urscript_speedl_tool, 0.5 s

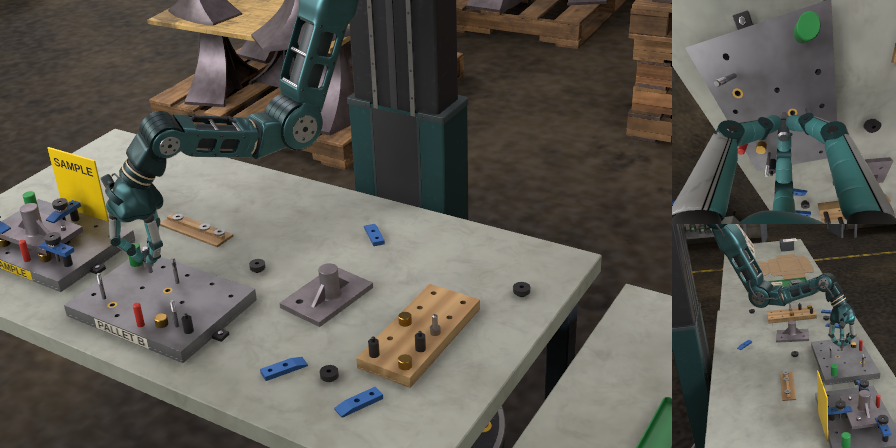R -425 972 1535, 1 100 0, 98 -1 20, 9, tips 0 -13 151, 10 6 152, -11 7 152. Base. Camera 1080, -4 52 85, 100 8 0

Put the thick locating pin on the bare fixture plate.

speedl(in_tool([0.024, -0.034, 0.050, -0.01, 0.00, 0.01]), a=5)
rq_move(255)
set_thumb([0.000, 0.000, 0.000])
set_index([0.003, 0.002, 0.002])
set_middle([-0.004, 0.002, 0.003])
set_base([0.000, 0.000, 0.000])
